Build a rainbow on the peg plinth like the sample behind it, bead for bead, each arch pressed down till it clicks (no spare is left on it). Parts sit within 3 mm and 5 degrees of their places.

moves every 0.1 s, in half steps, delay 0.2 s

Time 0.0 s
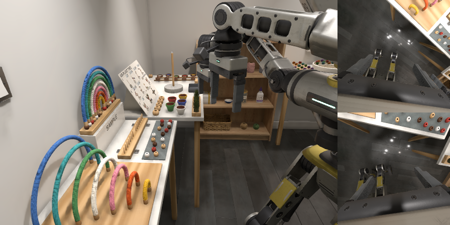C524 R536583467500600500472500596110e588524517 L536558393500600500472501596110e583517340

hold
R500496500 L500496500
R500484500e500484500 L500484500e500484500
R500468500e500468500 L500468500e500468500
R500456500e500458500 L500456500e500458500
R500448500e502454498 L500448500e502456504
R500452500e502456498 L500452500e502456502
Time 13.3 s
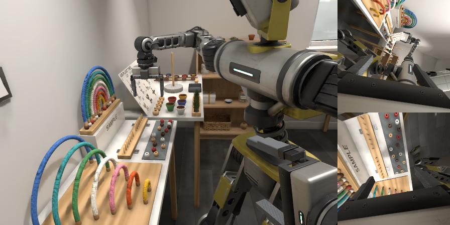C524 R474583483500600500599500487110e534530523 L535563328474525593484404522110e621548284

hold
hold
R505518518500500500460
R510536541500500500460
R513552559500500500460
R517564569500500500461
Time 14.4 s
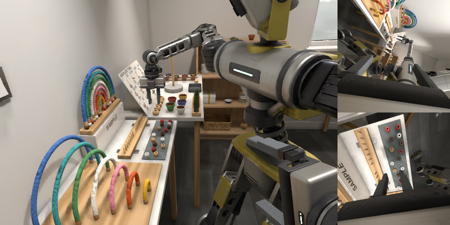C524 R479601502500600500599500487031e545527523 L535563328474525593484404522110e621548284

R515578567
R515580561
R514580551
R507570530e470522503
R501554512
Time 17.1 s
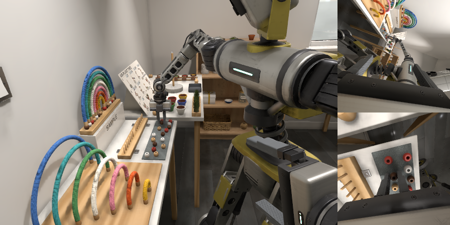C524 R484638525500600500599500488020e535532523 L535563328474525593484404522110e621547284

R448468532
R432486541
R422496546
R420502546
R426504544
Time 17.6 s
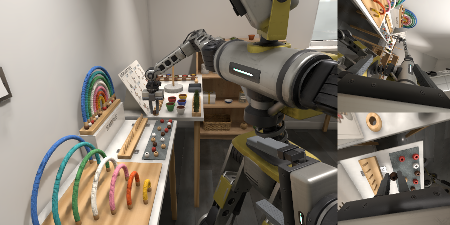C524 R473626531500600500599500488020e533533523 L535563328474525593484404522110e621547284

R444510535
R463516524
R481512513
hold
hold
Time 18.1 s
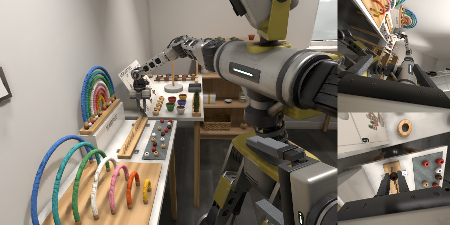C524 R456628541500600500599500488020e515538519 L535563328474525593484404522110e621548284

hold
R502504500
R502510500
R500520500
R498530500500502500500
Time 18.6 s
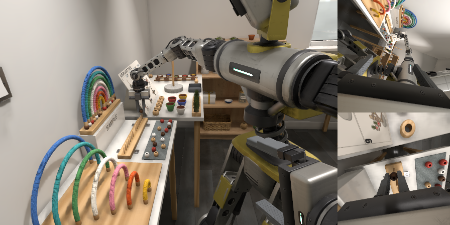C524 R455629542500600500599500488020e514538519 L535563328474525593484404522110e621547284

R500540500
R500542502500500500511
R500526502
hold
hold
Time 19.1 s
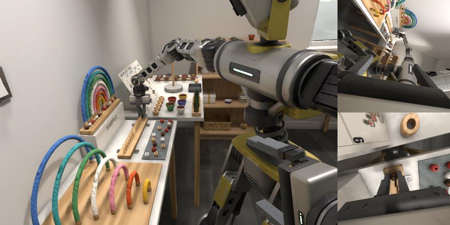C524 R455637542500600500599500488031e508541516 L535563328474525593484404522110e621547284

R500496500
R500474498
R502452496
R515446487
R527454471
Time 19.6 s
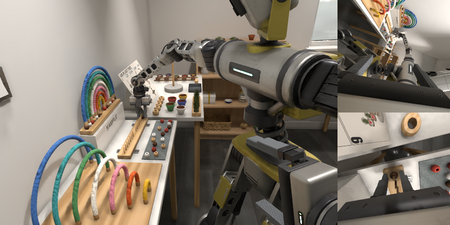C524 R455636542500600500599500488031e509540516 L535563328474525593484404522110e621547284

R544472450e573484524
R559490433e575488520
R568500425e571488514
R570504421
R566514425
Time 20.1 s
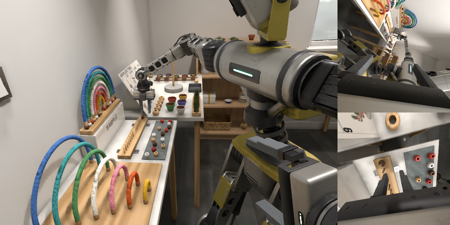C524 R464626532500600501599500488031e526535522 L535563328474525593484404522110e621548284

R559524433
R540536454
R519540477
R506528492
R502510498
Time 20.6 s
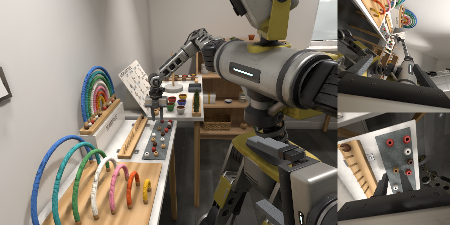C524 R480631514500600501599500488031e536531523 L535563328474525593484404522110e621547284

hold
hold
R500518500
R498536500
R498538500
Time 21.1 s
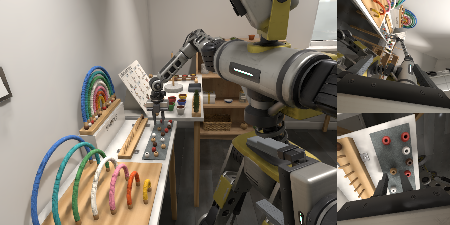C524 R481635513500600500599500488031e534532523 L535563328474525593484404522110e621547284

R500530500e484512499
R502516500
hold
R500500500
R500500500500500500483
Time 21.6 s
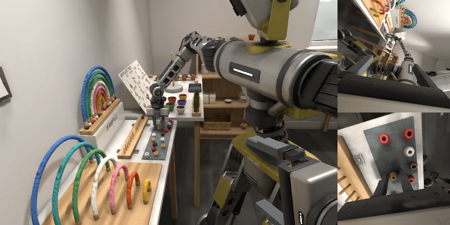C524 R481642513500600500599500488031e529535523 L535563328474525593484404522110e621548284

hold
hold
hold
R500496500
R500478500500500500494
R498456502
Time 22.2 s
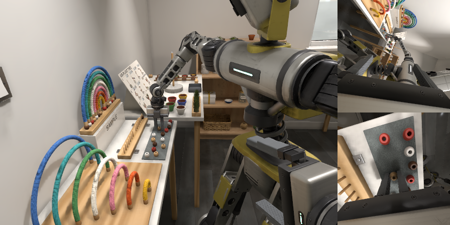C524 R481642513500600500599500488019e529534523 L535563328474525593484404522110e621548284

R492438508
R481432515
R465446528
R450468542
R437486553e462520498
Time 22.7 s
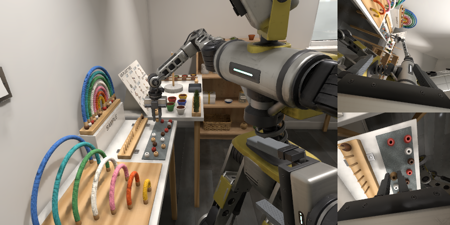C524 R478629516500600500599500488019e536532523 L535563328474525593484404522110e621548284

R431496561
R429502561
R433504557
R448510546
R466516530
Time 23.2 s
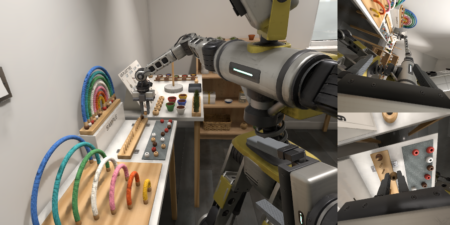C524 R461626530500600499599500488019e525536522 L535563328474525593484404522110e621548284

R485512515
R496504506
hold
hold
R500504500
R500510500
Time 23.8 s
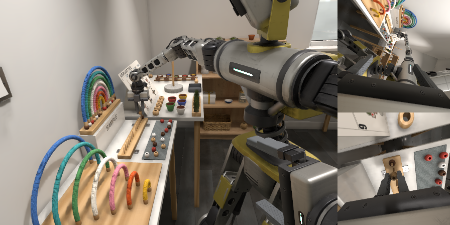C524 R454628536500600500599500488019e515538519 L535563328474525593484404522110e621548284

R500522500
R500532500
R500540500
R500540500500500500512
R500526500
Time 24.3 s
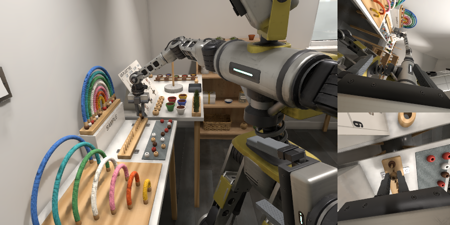C524 R454633536500600500599500488019e512539518 L535563328474525593484404522110e621548284

hold
hold
R500494500
R500472500
R504448498
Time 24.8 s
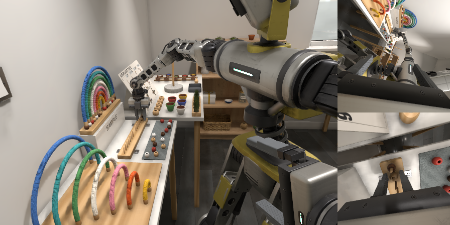C524 R454638536500600500599500488031e509540516 L535563328474525593484404522110e621548284

R522444499
R546456498
R576476498e587484524
R598494497e595484519
R602510495e590480510
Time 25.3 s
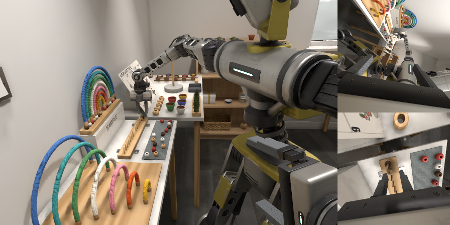C524 R459627536500600500599500488031e520536521 L535563328474525593484404522110e621548284

R592522496e566486505
R562536497
R532542498
R512530501
hold
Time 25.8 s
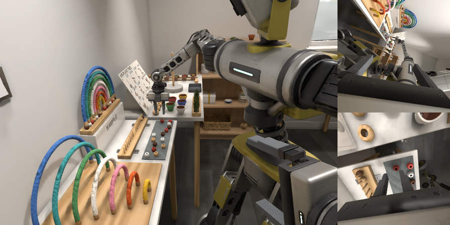C524 R483631535500600500599500488031e539533523 L535563328474525593485404522110e621547284

hold
hold
R498518498
R498536498
R498538500
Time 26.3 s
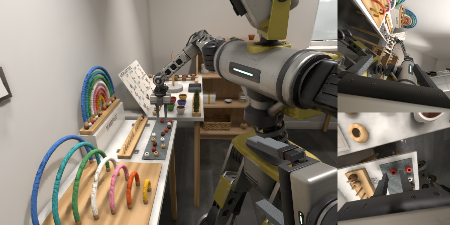C524 R484635535500600500599500488031e538533523 L535563328474525593484404522110e621547284

R500530500
R500516500
hold
R500500500
R500500500500500500483
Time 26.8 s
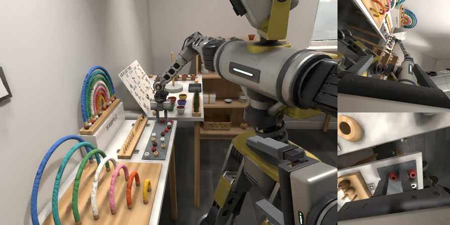C524 R484643535500600500599500488031e532535523 L535563328474525593484404522110e621547284

hold
hold
hold
R500496500
R500472500500500500493
R496448498500500500504e538488502
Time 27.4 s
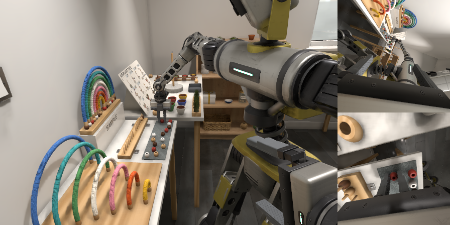C524 R484642535500600500599500488021e532535523 L535563328474525593484404522110e621547284

R486432497e532490502
R468432494e514494501
R442452491
R418476488
R403492485
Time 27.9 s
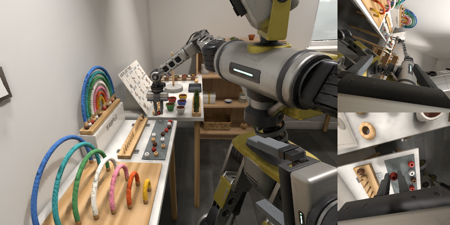C524 R479628534500600500599500488021e539533523 L535563328474525593485404522110e621548284

R401500485
R418510488
R444516491
R472512495
hold
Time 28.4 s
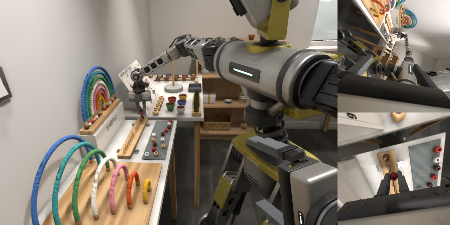C524 R456627530501600500599499488021e519537520 L535563328474525593484404522110e621547284

hold
hold
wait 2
R500504500
R500510502
R500522500
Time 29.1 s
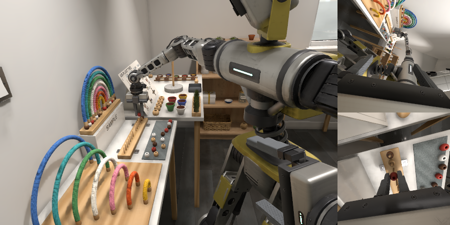C524 R454628530500600500599500488021e515537519 L535563328474525593484404522110e621547284

R500532500
R500538500
R500540502500500500510
R498526502
hold
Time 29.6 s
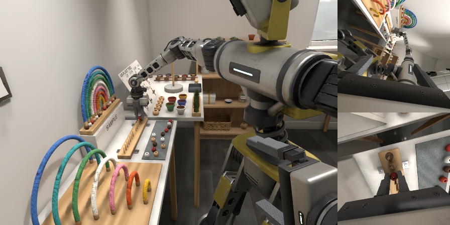C524 R454635530500600500599500488021e512539518 L535563328474525593484404522110e621547284

hold
R502496500
R502474498
R504450498
R520444497
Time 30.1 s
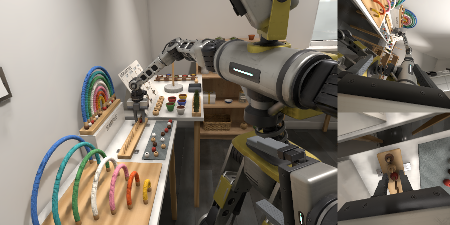C524 R454638530500600500599500488031e510540517 L535563328474525593484404522110e621547284

R542454494e565486521
R571474491e581488524
R595492489
R607500487
R607504487
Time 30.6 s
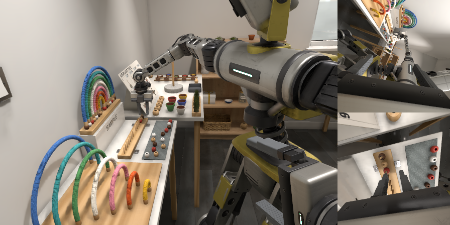C524 R463626529500600500599500488031e525536522 L535563328474525593484404522110e621548284

R603512487e578482500
R593522487 Le500500500
R563536491
R532542496
R510528498
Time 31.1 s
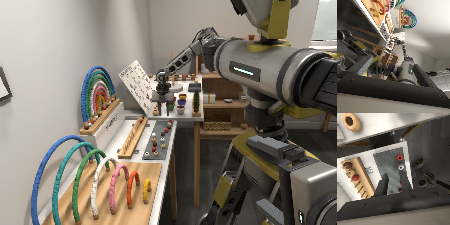C524 R490629525500600500599500488031e548530523 L535563328474525593485404522110e621547284

hold
hold
hold
R498518500
R498536500
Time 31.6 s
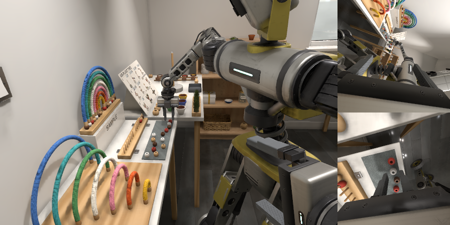C524 R494635525500600500599500488031e548531523 L535563328474525593484404522110e621548284

R498538500
R498530500
R500516500
R500506500
hold
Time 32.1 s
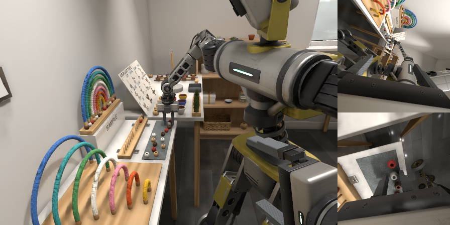C524 R494642525500600500599500488031e542533523 L535563328474525593484404522110e621548284

R500500500500500500484
hold
hold
hold
R500496500
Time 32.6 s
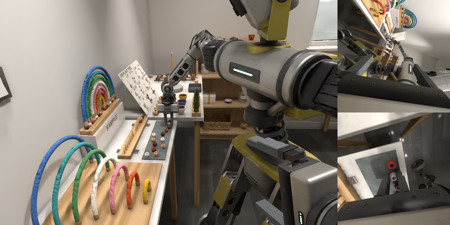C524 R494643525500600500599500488020e541533523 L535563328474525593484404522110e621548284

R500474500500500500493
R498450500500500500504
R486432499
R466430498
R440450499e486502501
R418474500e452518504
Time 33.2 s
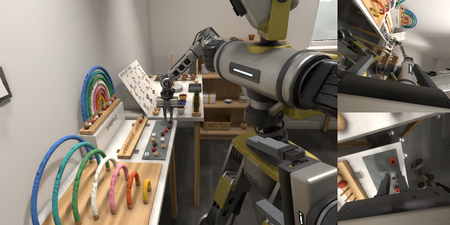C524 R493633525500600500599500488020e546530523 L535563328474525593484404522110e621548284

R402492497e426526502
R396498497
R396500499
R402502499
R422510498
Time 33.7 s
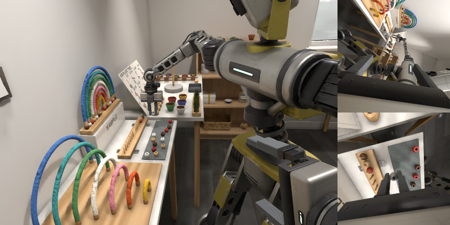C524 R471626524501600500599499487020e532534523 L535563328474525593485404522110e621547284

R448516499
R476512501
hold
hold
hold
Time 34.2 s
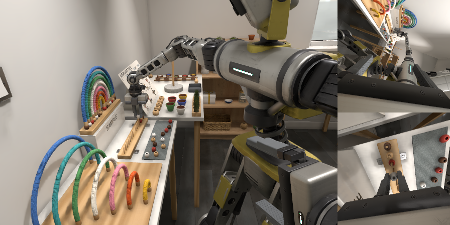C524 R453628524500600500599499488020e515537519 L535563328474525593484404522110e621547284

R500502500
hold
R500502500
R500506502
R500516502
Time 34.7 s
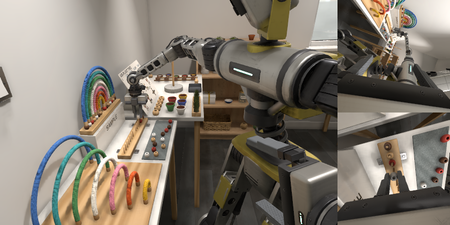C524 R453628524500600500599500488020e515537519 L535563328474525593484404522110e621547284

R500526500
R500534500
R500542500
R500534500500500500511
R500516500
